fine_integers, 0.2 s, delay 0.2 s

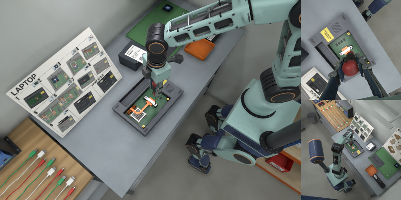R 405 240 186, 0 -1 -100, -93 37 0, 31. Base. Camera 179 574 884, 27 -36 -89, -79 -61 0
40512,23968,18619,17644,-25911,28,3126,0,0,0

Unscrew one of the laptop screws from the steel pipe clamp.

40316,23955,18288,25801,-17886,-11,65,-4,21,0
